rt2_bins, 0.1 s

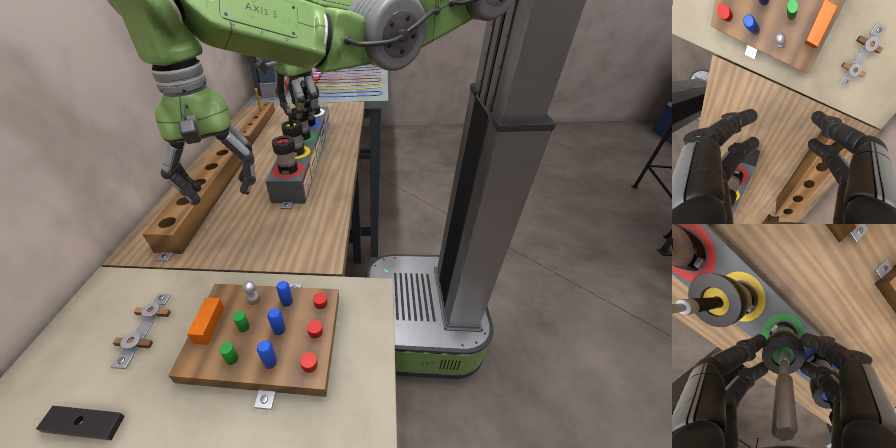R 394 -6 996, 0 0 -100, 69 -72 0, 37, tips 18 -27 147, 18 27 147, -18 27 146, -18 -27 147. L 438 409 1035, 0 -1 -100, 93 37 0, 60, tips 18 38 146, 18 -38 147, -18 -38 147, -18 38 146. Base. Camera 191 822 1304, 12 -76 -64, -99 -10 -7

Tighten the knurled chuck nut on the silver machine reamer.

0 128 128 128 128 128 127 214 128 132 127 128 124 127 128 124 127 128 132 127 128 128 128 128 128 128 133 128 128 128 128 128 128 128 128 128 128 128 128 128 128 128
